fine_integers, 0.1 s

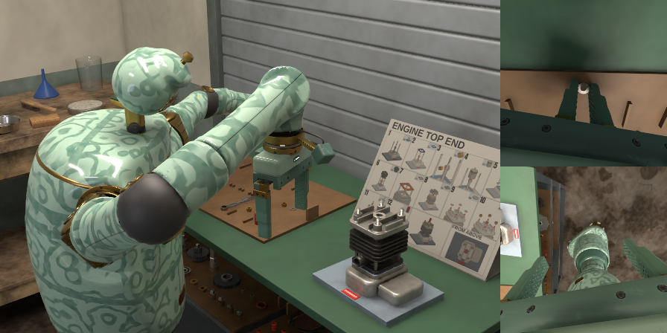R 399 -231 346, 0 0 -100, -44 -90 0, 110. L 313 754 21, 1 1 -100, 59 -81 0, 17. Base. Camera 470 -1203 833, -12 92 -38, 99 12 -3
39942,-23112,34558,30593,-7093,-6,11000,31333,75371,2118,-29864,-9671,-152,1652,0,0,0

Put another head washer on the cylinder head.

39960,-23101,34555,30594,-7094,-8,11000,31898,74113,4063,-30098,-9171,-224,1301,15,15,3
